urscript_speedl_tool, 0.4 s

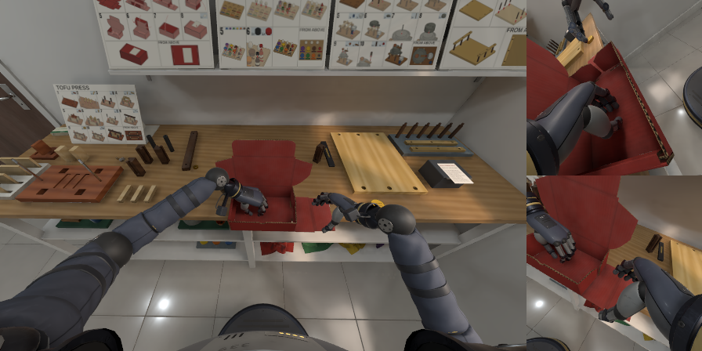R 190 533 302, -42 91 2, -13 -8 99, 81, tips 15 -2 124, 21 94 125, 4 94 125, -13 94 122, -28 94 107. L -35 616 359, 2 100 0, -100 2 -5, 18, tips 16 -33 122, 21 -65 124, 4 -67 124, -12 -69 121, -27 -72 110. Base. Head 0 48. Camera 1471, 0 74 67, 100 0 0

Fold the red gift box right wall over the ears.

speedl(in_tool([-0.225, -0.118, 0.006, -0.29, 0.91, 0.02]), a=5) # right
rq_move(41) # right
set_thumb([0.000, 0.000, 0.000]) # right
set_index([0.000, 0.000, 0.000]) # right
set_middle([0.000, 0.000, 0.000]) # right
set_ring([0.000, 0.000, 0.000]) # right
set_little([0.000, 0.000, 0.000]) # right
speedl(in_tool([0.000, 0.000, 0.000, 0.00, 0.00, 0.00]), a=5) # left
rq_move(180) # left
set_thumb([0.000, 0.000, 0.000]) # left
set_index([0.000, 0.000, 0.000]) # left
set_middle([0.000, 0.000, 0.000]) # left
set_ring([0.000, 0.000, 0.000]) # left
set_little([0.000, 0.000, 0.000]) # left
set_base([0.000, 0.000, 0.000])
set_head([0.00, 0.00])
